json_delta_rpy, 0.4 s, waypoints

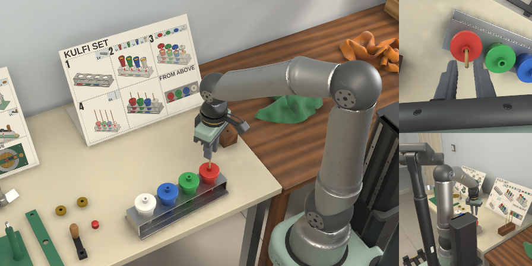R 191 -307 170, 0 0 -100, 87 50 0, 20. Base. Camera 759 550 1299, -37 -59 -72, -87 49 4

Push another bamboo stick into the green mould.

{"arm": {"position": {"x": -38.9, "y": -45.4, "z": 47.0}, "rotation": {"roll": 0.4, "pitch": -0.1, "yaw": 0.3}}, "base": {"forward": -0.6, "left": 0.0, "turn_left": 0.0}}
